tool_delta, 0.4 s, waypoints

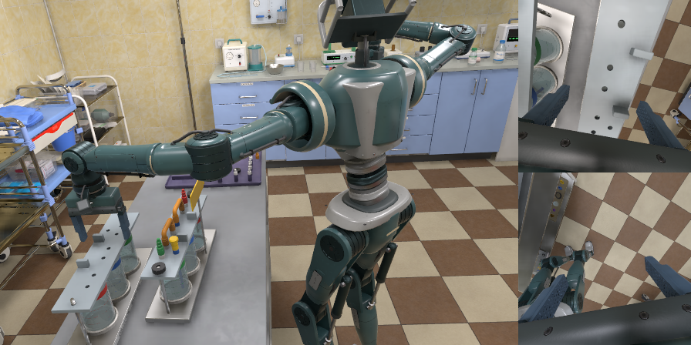R 408 392 1498, 0 100 0, 78 0 63, 110. L -408 545 760, 0 100 0, -100 0 0, 96. Base. Camera 731, -3 46 89, 100 5 0

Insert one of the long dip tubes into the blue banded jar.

R500500500 L370451471501500500500 B500500500
